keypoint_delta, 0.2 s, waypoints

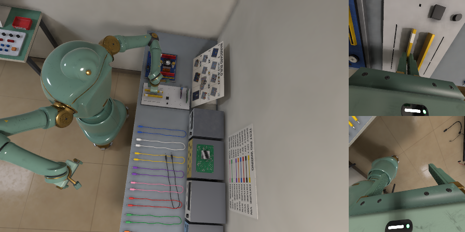R -345 1095 38, 0 100 0, -42 0 -91, 110. L 44 1335 628, 1 100 0, -7 0 -100, 5. Base. Camera 1371, 13 94 31, 99 -14 0

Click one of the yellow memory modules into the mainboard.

R500500500 L500490500501501505500501495 B500500500
